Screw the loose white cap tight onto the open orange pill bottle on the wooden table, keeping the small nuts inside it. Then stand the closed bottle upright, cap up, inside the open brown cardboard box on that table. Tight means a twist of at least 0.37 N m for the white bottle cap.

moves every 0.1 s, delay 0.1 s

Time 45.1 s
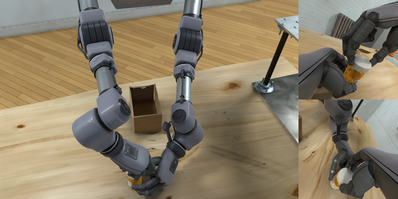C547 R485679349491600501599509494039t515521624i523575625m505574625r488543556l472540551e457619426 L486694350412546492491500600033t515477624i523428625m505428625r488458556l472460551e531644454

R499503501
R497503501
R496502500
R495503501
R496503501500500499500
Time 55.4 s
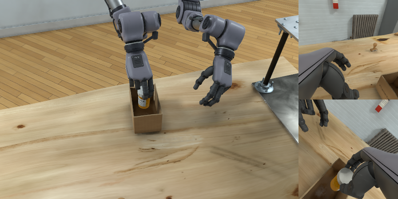C547 R492669418499600500528500404039t515521624i523575625m505574625r488543556l472540551e476664508 L539664411444582487479501598060t515491624i524416625m505416625r489460566l473462559e539648515

R500528500
R500520500499500499500
R500514500
R500508500
R500504500
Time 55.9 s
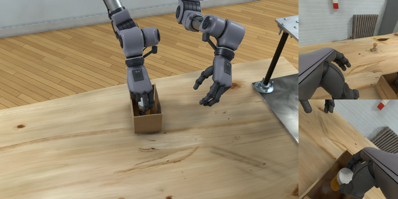C547 R492681418500600500528500404039t515521624i523575625m505574625r488543556l472540551e473668512 L539664411444582487479501598060t515491624i524416625m505416625r489460566l473462559e539648515

R500502500
R500501500
R500501500
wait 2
Rt502522495i499488498m500489497
Rt501500500i500499500m500499500
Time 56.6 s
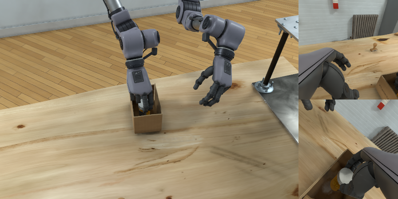C547 R492682418500600499528499404039t514521624i523575625m505574625r488543556l472540551e473668513 L539664411444582487479501598060t515491624i524416625m505416625r489460566l473462559e539648516

Rt500499500i500501500m500501500
hold
Rt500501500i500501500m500501500
Rt500500499i500501500m500501500
Rt500497500i500505500m500505500
Rt500491500i501510500m500509500r500498505l500499504
